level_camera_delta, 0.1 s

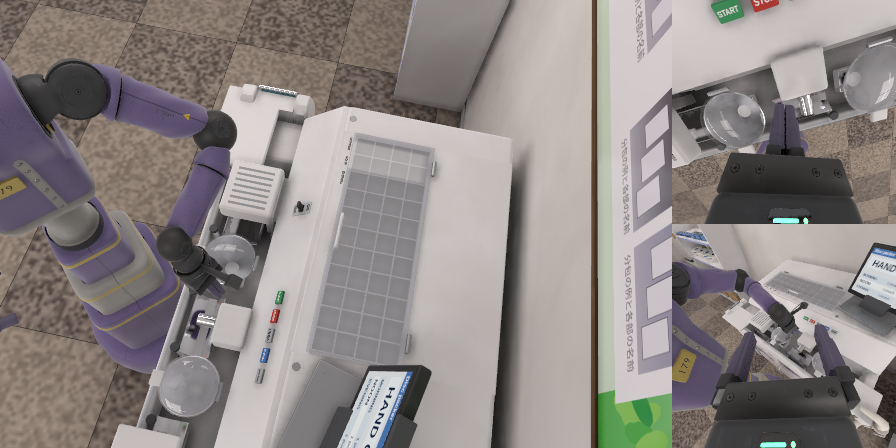R -423 724 207, 83 26 50, 51 3 -86, 68. L -190 1072 324, 32 93 -21, -56 1 -83, 0. Camera 2005, 5 91 41, 100 -5 0

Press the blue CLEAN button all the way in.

R500500500500500500500 L523492453494497491505
